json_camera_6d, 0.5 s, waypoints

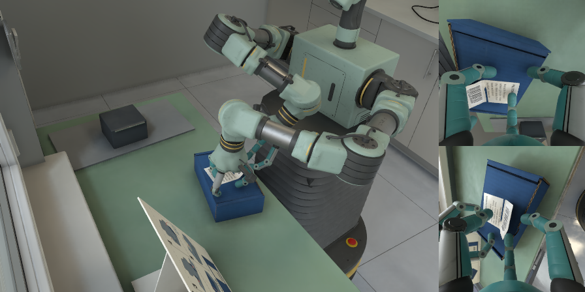R 80 35 1150, -64 69 34, 75 47 46, 51, tips 0 -45 147, 22 14 147, -28 9 145. L 13 104 1086, -11 72 69, -44 58 -68, 59, tips 0 37 139, 32 -19 139, -33 -18 139. Base. Camera 839, 4 -78 -63
{"right": {"position": [0.080, 0.035, 1.150], "rotation": [-0.158, -0.552, 0.819, 0.755, 0.467, 0.461], "gripper": 0.051, "thumb": [0.000, -0.045, 0.147], "index": [0.022, 0.014, 0.147], "middle": [-0.028, 0.009, 0.145]}, "left": {"position": [0.013, 0.104, 1.086], "rotation": [0.892, 0.379, -0.247, -0.438, 0.584, -0.683], "gripper": 0.059, "thumb": [0.000, 0.037, 0.139], "index": [0.032, -0.019, 0.139], "middle": [-0.033, -0.018, 0.139]}, "base": [0.000, 0.000, 0.000]}

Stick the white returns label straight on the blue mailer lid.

{"right": {"position": [0.083, 0.035, 1.151], "rotation": [-0.116, -0.631, 0.767, 0.749, 0.451, 0.485], "gripper": 0.051, "thumb": [0.000, -0.045, 0.147], "index": [0.022, 0.014, 0.147], "middle": [-0.028, 0.009, 0.145]}, "left": {"position": [0.013, 0.105, 1.087], "rotation": [0.892, 0.378, -0.247, -0.438, 0.589, -0.679], "gripper": 0.059, "thumb": [0.000, 0.038, 0.139], "index": [0.032, -0.019, 0.139], "middle": [-0.033, -0.018, 0.139]}, "base": [0.000, 0.000, 0.000]}
